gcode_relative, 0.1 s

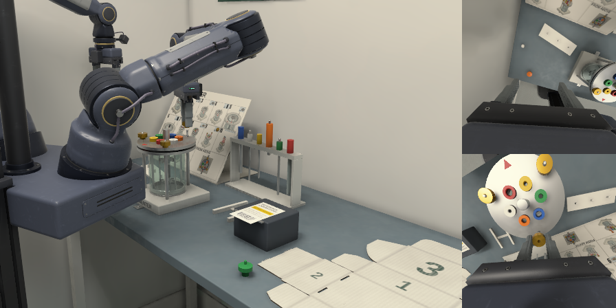R 456 -127 988, 0 0 -100, 63 78 0, 26. L 462 185 1072, 0 0 -100, -13 -99 0, 82. Base. Camera -710 -932 1290, 84 47 -27, 49 -87 0

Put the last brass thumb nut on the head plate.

T1 G91 G1 X0.1 Y0.0 Z-1.3 A0.0 B0.0 C0.0 S0.0
